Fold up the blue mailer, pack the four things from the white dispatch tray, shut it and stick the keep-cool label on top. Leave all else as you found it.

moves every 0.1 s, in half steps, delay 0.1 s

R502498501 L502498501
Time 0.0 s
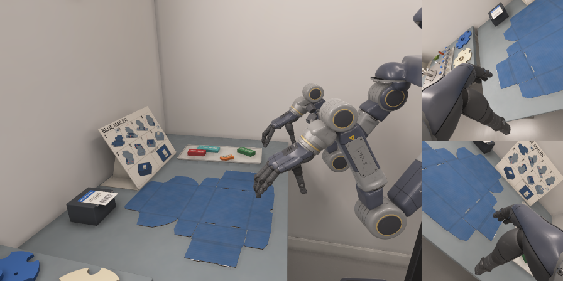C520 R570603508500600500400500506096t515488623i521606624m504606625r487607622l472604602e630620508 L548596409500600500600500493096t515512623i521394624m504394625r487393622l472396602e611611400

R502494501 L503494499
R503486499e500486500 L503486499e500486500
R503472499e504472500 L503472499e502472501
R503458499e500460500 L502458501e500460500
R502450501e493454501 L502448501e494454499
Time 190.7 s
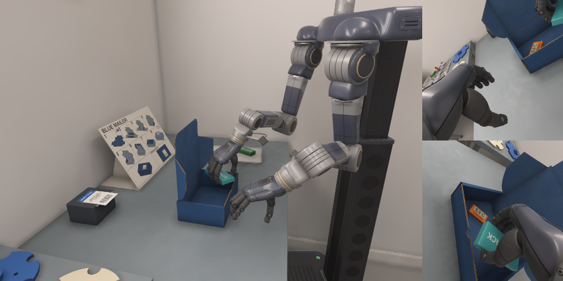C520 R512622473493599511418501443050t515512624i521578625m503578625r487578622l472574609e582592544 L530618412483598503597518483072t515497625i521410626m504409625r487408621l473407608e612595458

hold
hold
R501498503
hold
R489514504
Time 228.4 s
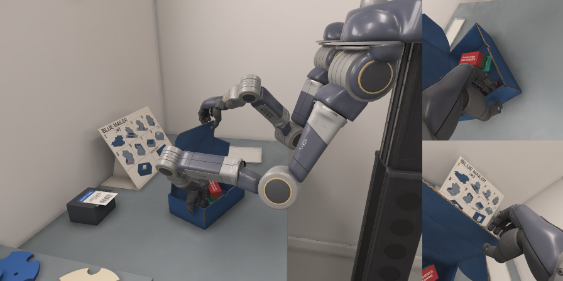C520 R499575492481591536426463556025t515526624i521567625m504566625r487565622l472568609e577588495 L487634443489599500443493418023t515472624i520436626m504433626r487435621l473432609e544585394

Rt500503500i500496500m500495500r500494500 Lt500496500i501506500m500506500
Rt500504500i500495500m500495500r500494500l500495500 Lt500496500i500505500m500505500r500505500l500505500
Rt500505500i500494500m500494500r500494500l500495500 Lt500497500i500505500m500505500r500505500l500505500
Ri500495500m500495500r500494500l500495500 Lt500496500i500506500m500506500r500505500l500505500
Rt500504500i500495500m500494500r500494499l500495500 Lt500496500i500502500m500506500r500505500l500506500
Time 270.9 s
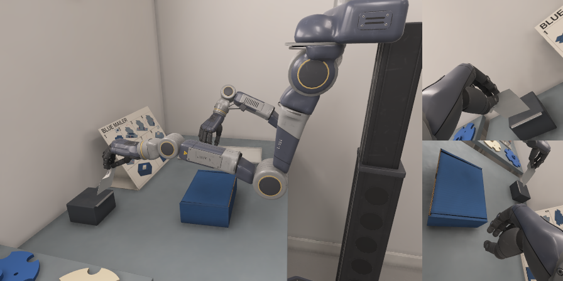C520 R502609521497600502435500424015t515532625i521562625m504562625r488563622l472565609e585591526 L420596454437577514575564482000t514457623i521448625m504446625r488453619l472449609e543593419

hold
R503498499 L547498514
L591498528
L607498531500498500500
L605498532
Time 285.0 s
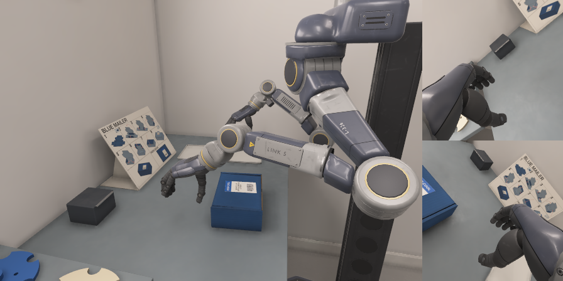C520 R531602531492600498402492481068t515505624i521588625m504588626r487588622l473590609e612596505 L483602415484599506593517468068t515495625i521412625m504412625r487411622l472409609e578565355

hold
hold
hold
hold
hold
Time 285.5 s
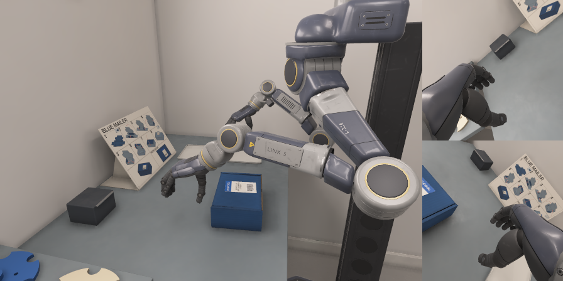C520 R531602531492600498402492481068t515505624i521588625m504588626r487588622l473590609e612596505 L483602415484599506593517468068t515495625i521412625m504412625r487411622l472409609e578565355

done
